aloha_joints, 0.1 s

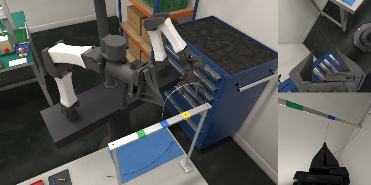R joints 22 6 70 17 94 -8, 542 -122 522, 95 31 -5, -31 94 -15, 0. L joints -25 -18 155 19 71 101, 325 317 112, 49 -13 -86, -76 -56 -35, 75. Camera 817 -398 951, -57 41 -71, 58 81 0
[-0.436, -0.321, 2.709, 0.329, 1.241, 1.768, 1.00, 0.390, 0.110, 1.215, 0.295, 1.646, -0.143, 0.00]

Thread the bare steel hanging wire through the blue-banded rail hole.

[-0.436, -0.321, 2.709, 0.329, 1.241, 1.768, 1.00, 0.386, 0.144, 1.188, 0.308, 1.639, -0.143, 0.00]
